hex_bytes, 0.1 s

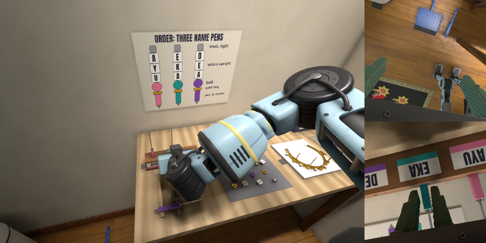R -34 397 361, -21 51 84, -97 -1 -24, 18. L -471 219 127, 0 100 0, 95 0 31, 110. Base. Head -18 36. Camera 465, 0 59 81, 100 0 0

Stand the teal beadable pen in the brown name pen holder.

800800800800800800C38800800800800800800000800800800800800
